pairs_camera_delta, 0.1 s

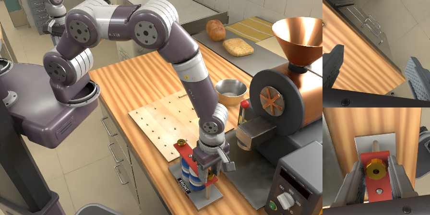R 144 201 851, 5 77 63, -84 38 -39, 37. L -382 -233 1171, 6 77 63, -89 -24 38, 94. Base. Camera 847, -7 -77 -63

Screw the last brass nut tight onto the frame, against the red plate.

R: position x=-1 y=+0 z=+1 rotation rx=-0.2 ry=+0.3 rz=-0.3 grip=-37 | L: position x=+0 y=+0 z=+0 rotation rx=+0.0 ry=+0.0 rz=-0.1 | base forward=+0 left=+0 turn_left=+0.0
